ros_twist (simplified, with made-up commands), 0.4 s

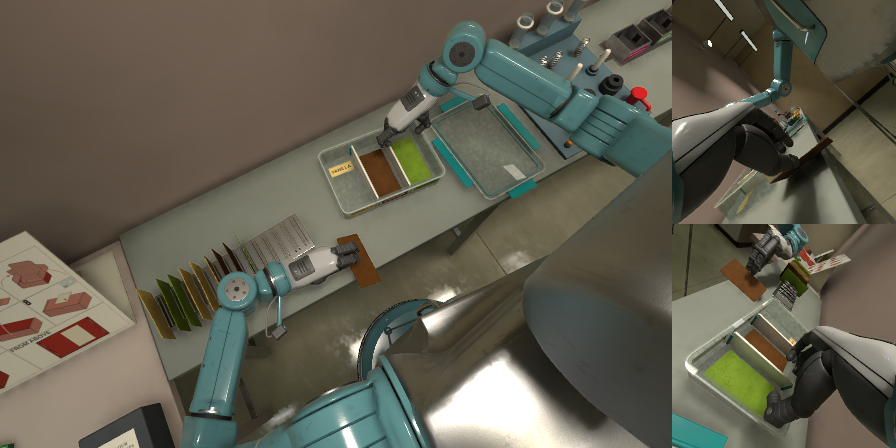R 495 -73 72, 0 -4 -100, 1 100 -4, 36, tips 15 12 112, 15 82 113, 6 44 72. L 302 144 53, 4 -64 -77, -3 77 -64, 14, tips 15 -33 125, 21 -61 126, 4 -62 125. Base. Camera 134 204 786, 32 -9 -94, -40 -91 -5

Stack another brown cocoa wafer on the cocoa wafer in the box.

right_twist: {linear: {x: -0.128, y: 0.180, z: 0.005}, angular: {x: 0.03, y: 0.00, z: 0.07}}
right_gripper: {position: 0.036}
right_thumb: {thumb_x: 0.000, thumb_y: 0.000, thumb_z: 0.000}
right_index: {index_x: 0.000, index_y: 0.000, index_z: 0.000}
right_middle: {middle_x: 0.000, middle_y: 0.000, middle_z: 0.000}
left_twist: {linear: {x: 0.017, y: 0.092, z: 0.100}, angular: {x: 0.17, y: 0.04, z: 0.02}}
left_gripper: {position: 0.015}
left_thumb: {thumb_x: 0.000, thumb_y: 0.000, thumb_z: 0.000}
left_index: {index_x: 0.000, index_y: 0.000, index_z: 0.000}
left_middle: {middle_x: 0.000, middle_y: 0.000, middle_z: 0.000}
cmd_vel: {linear: {x: 0.000, y: 0.000}, angular: {z: 0.000}}
